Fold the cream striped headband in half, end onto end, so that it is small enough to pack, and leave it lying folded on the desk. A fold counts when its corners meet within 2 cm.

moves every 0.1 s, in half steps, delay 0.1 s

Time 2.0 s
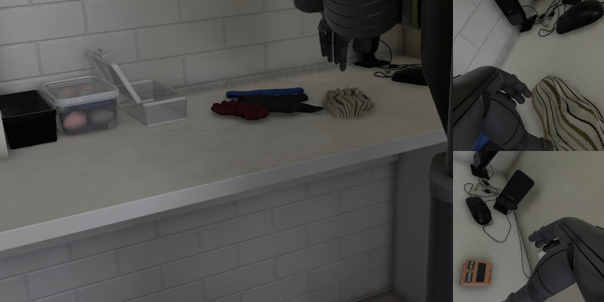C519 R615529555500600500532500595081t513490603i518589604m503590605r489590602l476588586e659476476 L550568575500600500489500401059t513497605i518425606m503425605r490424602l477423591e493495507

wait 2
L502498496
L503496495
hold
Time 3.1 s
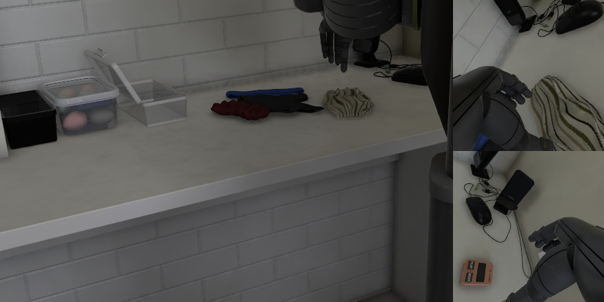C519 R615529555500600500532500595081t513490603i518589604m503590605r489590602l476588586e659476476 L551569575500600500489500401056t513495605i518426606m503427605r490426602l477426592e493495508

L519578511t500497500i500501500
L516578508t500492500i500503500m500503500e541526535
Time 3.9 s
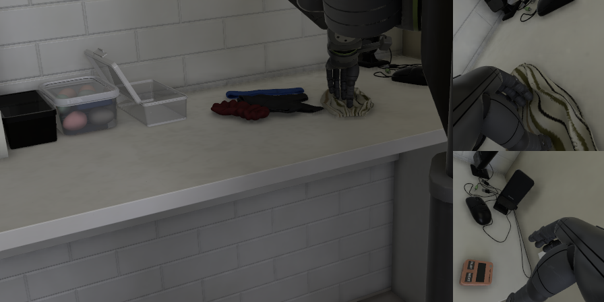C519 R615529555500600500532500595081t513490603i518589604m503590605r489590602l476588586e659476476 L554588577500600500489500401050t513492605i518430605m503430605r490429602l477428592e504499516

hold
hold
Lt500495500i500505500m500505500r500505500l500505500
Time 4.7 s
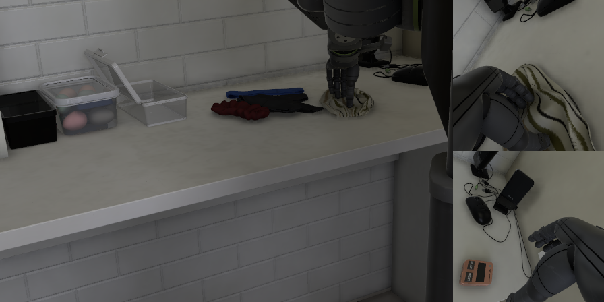C519 R615529555500600500532500595081t513490603i518589604m503590605r489590602l476588586e659476476 L554588577500600500489500401043t512489605i517434605m503434605r490434602l477433592e504499516

Lt500495500i500505500m500505500r500505500l500504500
Li500506500m500504500r500505500l500504500
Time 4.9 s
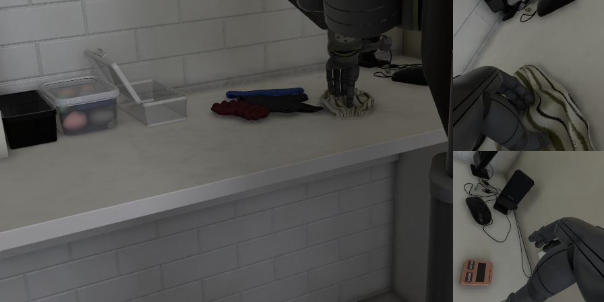C519 R615529555500600500532500595081t513490603i518589604m503590605r489590602l476588586e659476476 L554588577500600500489500401039t512488605i517437606m503437605r490438602l477436592e504499516

Lt501495500m500504500r500505500l500504500
Lt501495500i500506500m500504500r500505500l500504500
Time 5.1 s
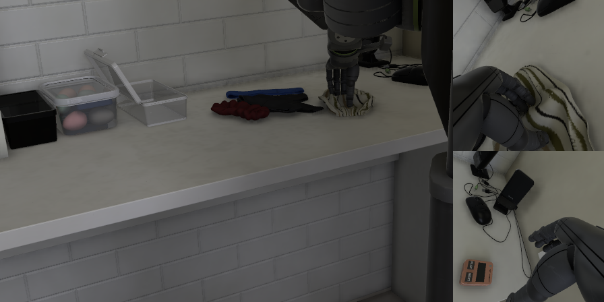C519 R615529555500600500532500595081t513490603i518589604m503590605r489590602l476588586e659476476 L554588577500600500489500401034t512486605i517439606m503440605r490441602l477438592e504499516

Lt501494500i500506500m500504500r500505500l500505500
Lt500494500i500506500m500504500r500505500l500505500
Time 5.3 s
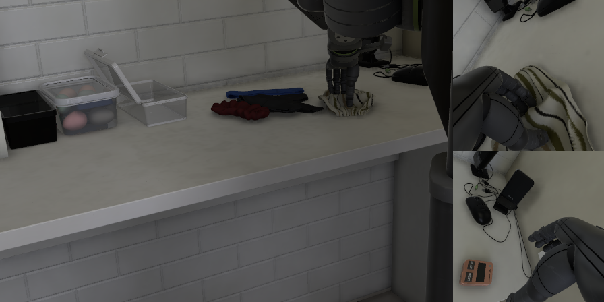C519 R615529555500600500532500595081t513490603i518589604m503590605r489590602l476588586e659476476 L554588577500600500489500401031t512485605i517442606m503442605r490444602l477441592e504499516

Lt500494500i500506500m500504501r500505500l500505500
Lt500494500i500506500m500504501r500505500l500505500
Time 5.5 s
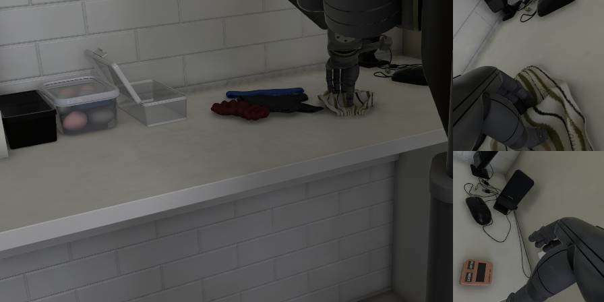C519 R615529555500600500532500595081t513490603i518589604m503590605r489590602l476588586e659476476 L554588577500600500489500401025t512482605i517445606m503444605r490447602l477444592e504499516

Lt500493500i500506500m500505500r500505500l500505500
Lt500493500i500507500m500506500r500506500l500505500
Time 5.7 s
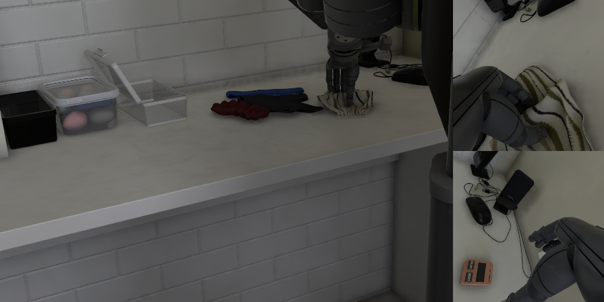C519 R615529555500600500532500595081t513490603i518589604m503590605r489590602l476588586e659476476 L554588577500600500489500401018t512479605i517449606m503448606r490450602l477448592e504499516

Lt500493500i500507500m500506500r500506500l500506500
Lt500493499i500507499m500505500r500506500l500506500
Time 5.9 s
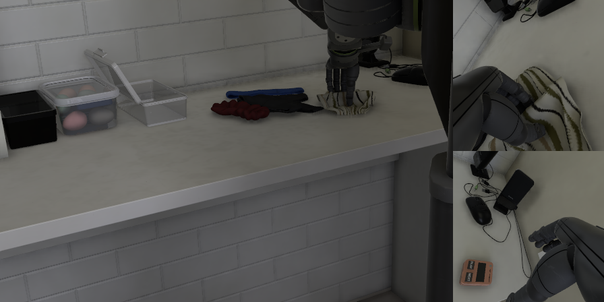C519 R615529555500600500532500595081t513490603i518589604m503590605r489590602l476588586e659476476 L554588577500600500489500401013t512477605i517452606m503450605r490453602l477450592e504499516

Lt501492499i500508498m500506499r500506500l500506500
Lm500505500r500506500l500506500
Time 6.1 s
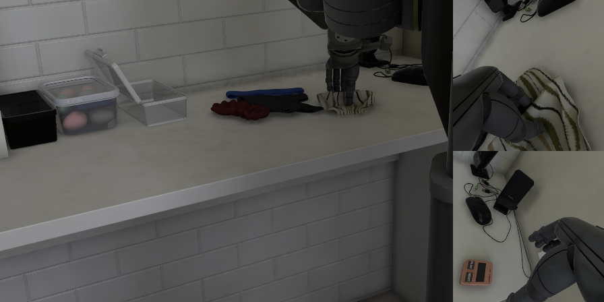C519 R615529555500600500532500595081t513490603i518589604m503590605r489590602l476588586e659476476 L554588577500600500489500401005t512473605i518457606m503454605r490457603l477454592e504499516

Lt501494500m500505500l500505500
Lt501499500m500505500
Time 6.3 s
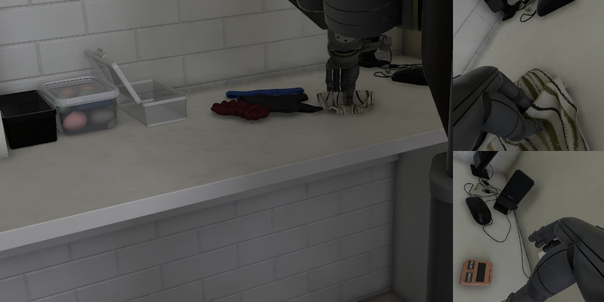C519 R615529555500600500532500595081t513490603i518589604m503590605r489590602l476588586e659476476 L554588577500600500489500401001t512471605i518458605m503457605r489460603l476457592e504499516

Lt501495499m500501500
Lt501490497i499506498m500502499
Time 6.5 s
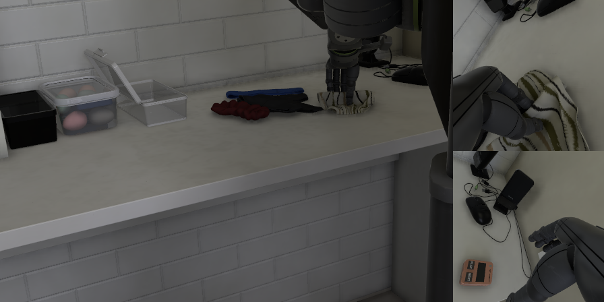C519 R615529555500600500532500595081t513490603i518589604m503590605r489590602l476588586e659476476 L554588577500600500489500401000t512472605i518459605m503459606r489462603l476460592e504499516

Lt502485495i499508496m500503498
Lt502484495i499509496
hold
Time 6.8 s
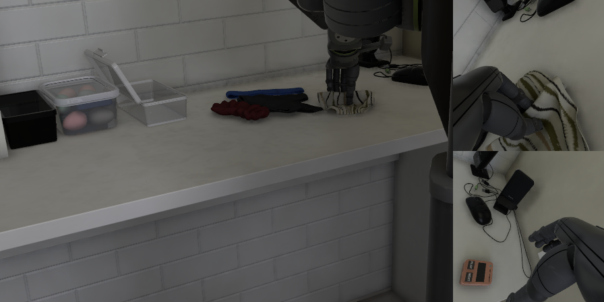C519 R615529555500600500532500595081t513490603i518589604m503590605r489590602l476588586e659476476 L554588577500600500489500401000t512471605i518458605m503459605r490462603l476460592e504499516

hold
L498484499
L499460497
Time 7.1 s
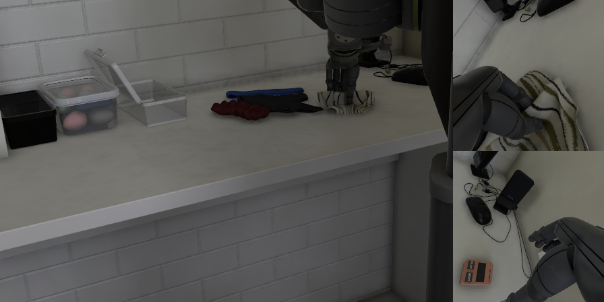C519 R615529555500600500532500595081t513490603i518589604m503590605r489590602l476588586e659476476 L554588577500600500489500401000t512470605i519458605m503459605r490462603l476460592e504499516

L501428485
R502498496 L501400465
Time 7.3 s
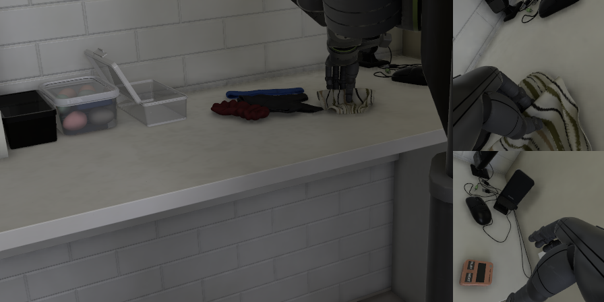C519 R615529555500600500532500595081t513490603i518589604m503590605r489590602l476588586e659476476 L554584577500600500489500401000t512470605i519458605m503459605r490462603l476460592e503497514

L505390436m501503498
L505394411
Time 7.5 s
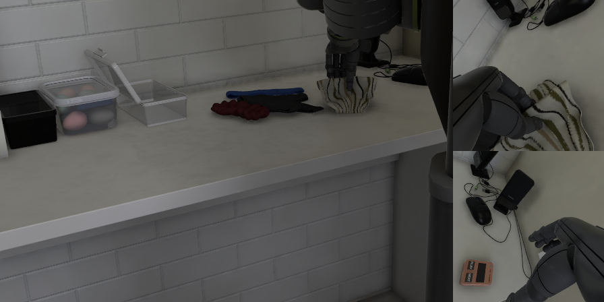C519 R615529555500600500532500595081t513490603i518589604m503590605r489590602l476588586e659476476 L554577575500600500489500401000t512470605i519458605m503459605r490462603l476460592e501494513

L507414388
L506434376
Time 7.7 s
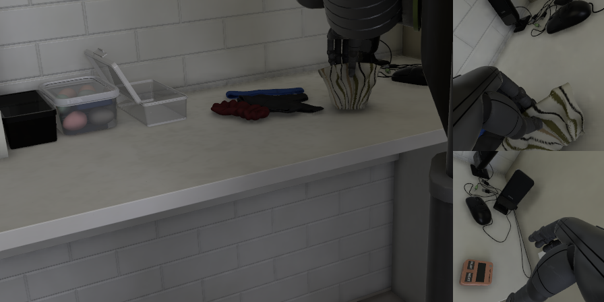C519 R615529555500600500532500595081t513490603i518589604m503590605r489590602l476588586e659476476 L554568566500600501489501401000t513470605i519458605m503459605r490462603l476460592e495489506

L504458382
L500476394
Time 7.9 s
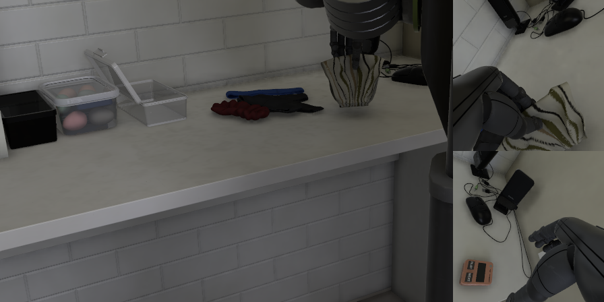C519 R615529555500600500532500595081t513490603i518589604m503590605r489590602l476588586e659476476 L555564559500600501489501401000t513470605i519458605m503459605r490462603l476460592e493488503

L499488406
L499494411
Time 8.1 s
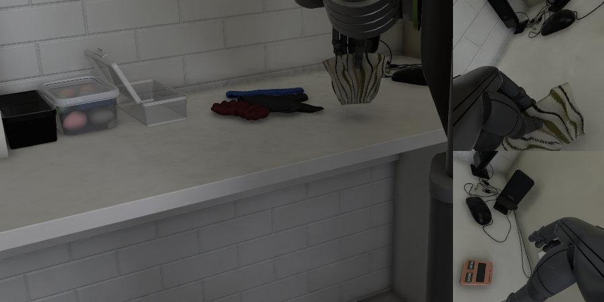C519 R615529555500600500532500595081t513490603i518589604m503590605r489590602l476588586e659476476 L554562549500600501489501401000t513470605i519458605m503459605r490462603l476460592e487487499

L497498410
L496498411
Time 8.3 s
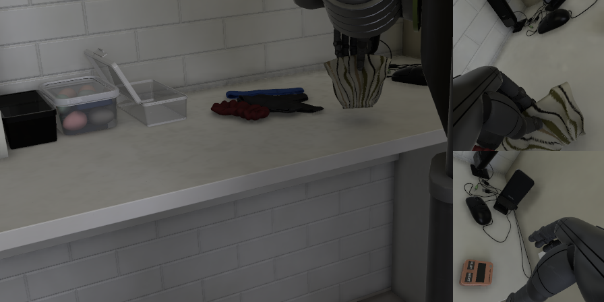C519 R615529555500600500532500595081t513490603i518589604m503590605r489590602l476588586e659476476 L554562544500600501489501401000t513470605i519458605m503459605r490462603l476460592e486488497

L496500431
hold
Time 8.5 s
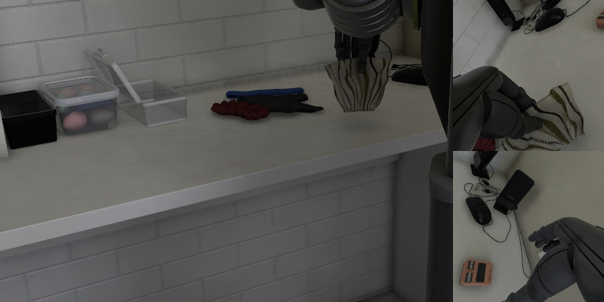C519 R615529555500600500532500595081t513490603i518589604m503590605r489590602l476588586e659476476 L554562537500600501489501401000t513470605i519458605m503459605r490462603l476460592e484489495

hold
hold
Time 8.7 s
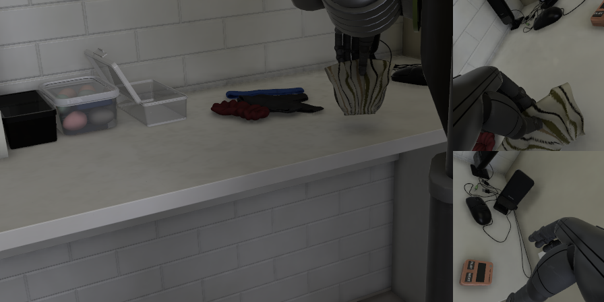C519 R615529555500600500532500595081t513490603i518589604m503590605r489590602l476588586e659476476 L553562534500600501489501401000t513470605i519458605m503459605r490462603l476460592e482490494

hold
L502498496
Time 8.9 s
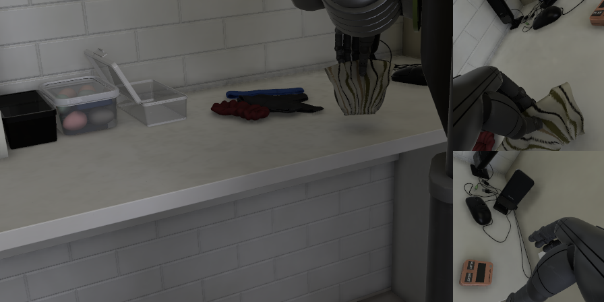C519 R615529555500600500532500595081t513490603i518589604m503590605r489590602l476588586e659476476 L553562534500600500489500401000t513470605i519458605m503459605r490462603l476460592e482490494

hold
hold
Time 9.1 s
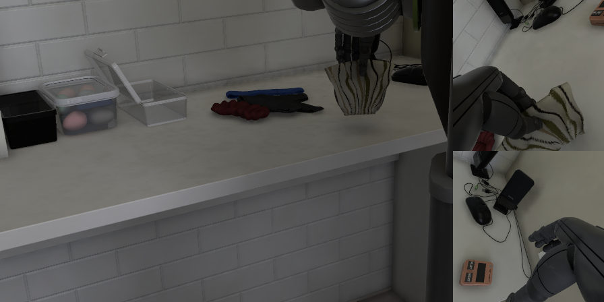C519 R615529555500600500532500595081t513490603i518589604m503590605r489590602l476588586e659476476 L553562534500600500489500401000t513470605i519458605m503459605r490462603l476460592e482490494

hold
hold
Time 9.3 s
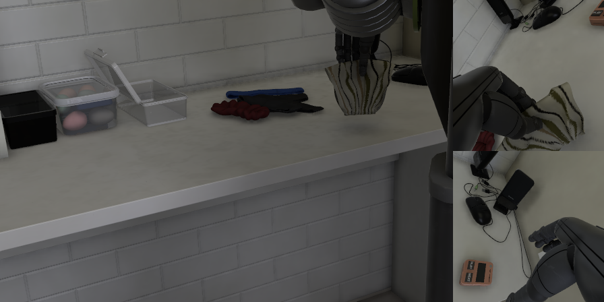C519 R615529555500600500532500595081t513490603i518589604m503590605r489590602l476588586e659476476 L553562534500600500489500401000t513470605i519458605m503459605r490462603l476460592e482490494

hold
hold
hold
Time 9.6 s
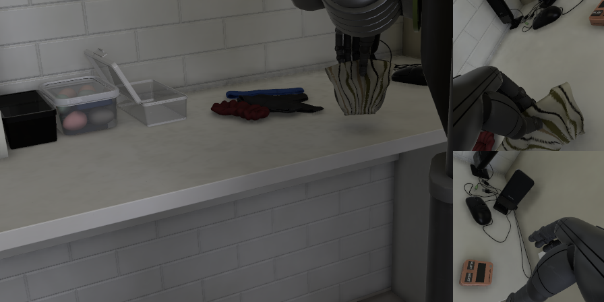C519 R615529555500600500532500595081t513490603i518589604m503590605r489590602l476588586e659476476 L553562534500600500489500401000t513470605i519458605m503459605r490462603l476460592e482490494

L501516512486500502500
L502534528469500505500
L505554554455500505500
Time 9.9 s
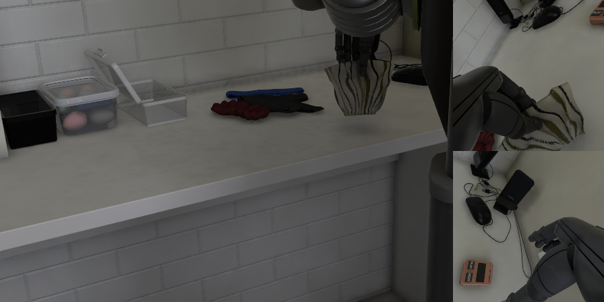C519 R615529555500600500532500595081t513490603i518589604m503590605r489590602l476588586e659476476 L553564535500600497489497401000t513470605i519458605m503459605r490462603l476460592e484488496

L509564573451500505500
L510570589452500503500
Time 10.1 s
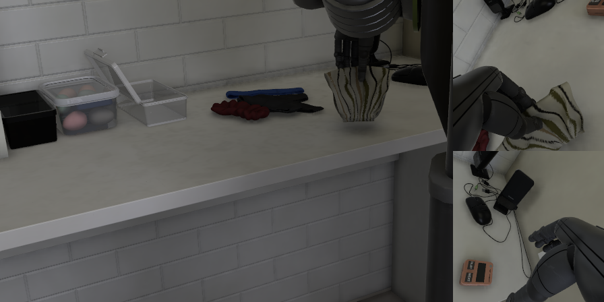C519 R615529555500600500532500595081t513490603i518589604m503590605r489590602l476588586e659476476 L553568539497599484489483402000t513470605i519458605m503459605r490462603l476460592e490487500

L512568599452500503500
L510564603454498502500
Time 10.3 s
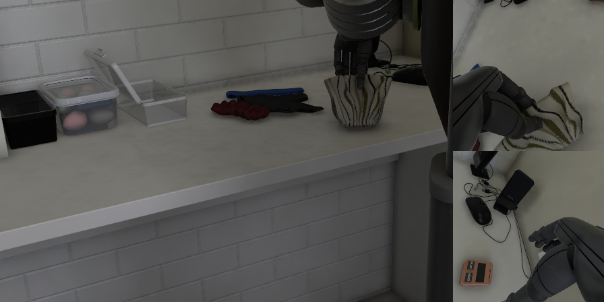C519 R615529555500600500532500595081t513490603i518589604m503590605r489590602l476588586e659476476 L554572543496596473490473404000t513470605i519458605m503459605r490462603l476460592e493487503

L513558602456500503500
L511550592459500502500
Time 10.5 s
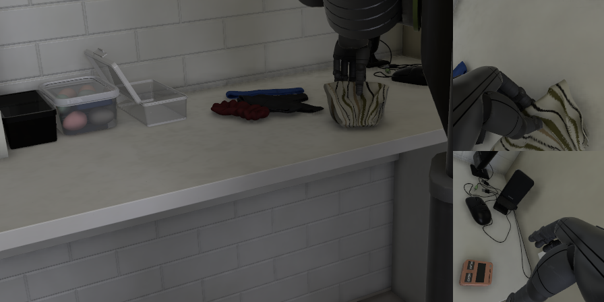C519 R615529555500600500532500595081t513490603i518589604m503590605r489590602l476588586e659476476 L555577551495592461491460409000t513470605i519458605m503459605r490462603l476460592e500489510

L512542577462500501500e597558562
L509526551473500500500e577536542
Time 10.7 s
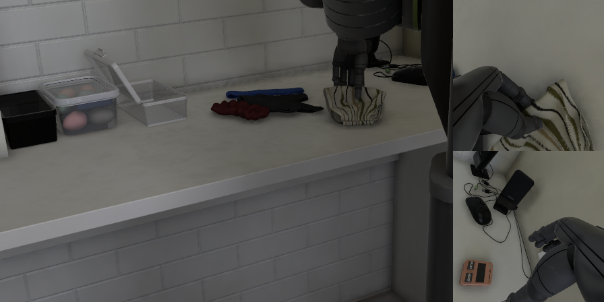C519 R615529555500600500532500595081t513490603i518589604m503590605r489590602l476588586e659476476 L556583560493585447492447416000t512470605i519458605m503459605r490462603l476460592e511497518

L507512528e553514523
hold
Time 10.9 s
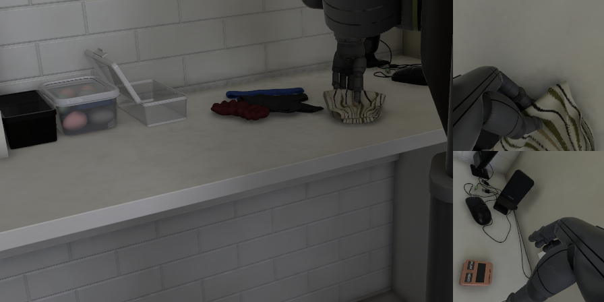C519 R615529555500600500532500595081t513490603i518589604m503590605r489590602l476588586e659476476 L556585564493581442492441420000t512470605i519458605m503459605r490462603l476460592e514498520

hold
hold
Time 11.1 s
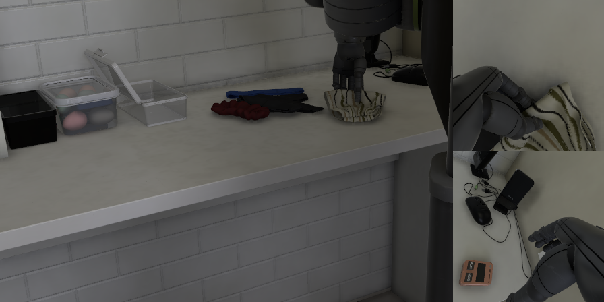C519 R615529555500600500532500595081t513490603i518589604m503590605r489590602l476588586e659476476 L557585565493580440492440421000t512470605i519458605m503459605r490462603l476460592e517498521

hold
hold
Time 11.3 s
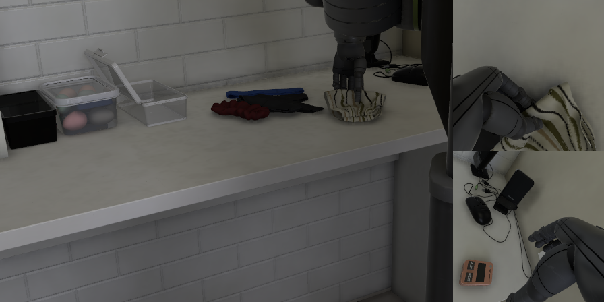C519 R615529555500600500532500595081t513490603i518589604m503590605r489590602l476588586e659476476 L557585565493580440492440421000t512470605i519458605m503459605r490462603l476460592e517498521

Lt501490496i498505498m500500499r500496500l499496500
Lt500498499i499496500m500493500r500492500l499492500
Lt500504499i499490500m500490500r499487500l500487500
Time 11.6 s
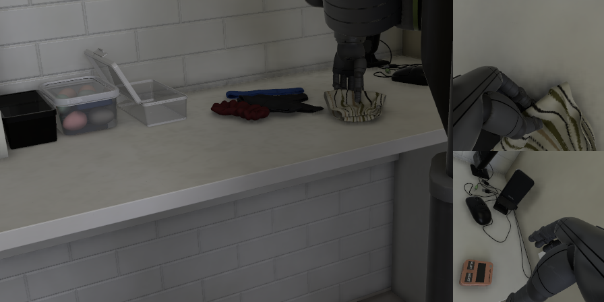C519 R615529555500600500532500595081t513490603i518589604m503590605r489590602l476588586e659476476 L557585565493580440492440421000t512470605i518458605m503458605r490461602l476459592e517498521

Lt501505500i500488500m500489500r500490500l501489500
Lt501506500m500493500
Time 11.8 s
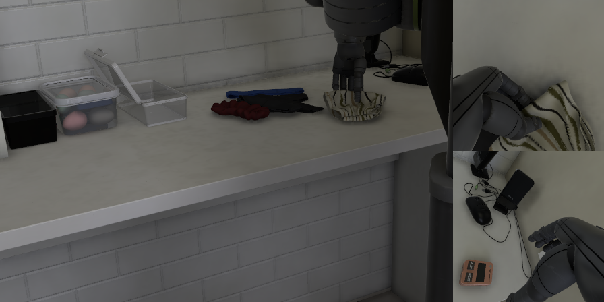C519 R615529555500600500532500595081t513490603i518589604m503590605r489590602l476588586e659476476 L557585565493580440492440421002t512469604i518455605m503454605r489455602l476453592e517498521

Lt500503500i500497500m500497500r500496500l501496500
Lt500501500r500497500
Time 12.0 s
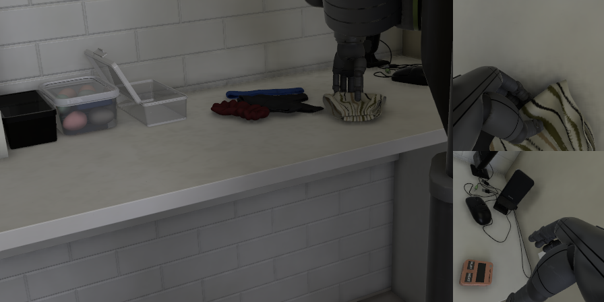C519 R615529555500600500532500595081t513490603i518589604m503590605r489590602l476588586e659476476 L557585565493580440492440421014t513473604i518447605m503448605r489450602l477447592e517498521

L501494498503500499500t500502500i500500499m500498500r500496500l500497500
L502478501510500498500i500499500
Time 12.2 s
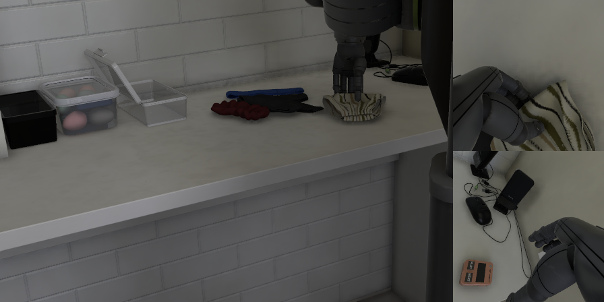C519 R615529555500600500532500595081t513490603i518589604m503590605r489590602l476588586e659476476 L557585565493580440492440421015t513474604i518447605m503447605r489447602l477445592e517498521

L502458505521500499500t500503500i500497500m500497500r500496500l500497500
L497428501532500498500t500505500i500495500m500496500r500495500l500495500
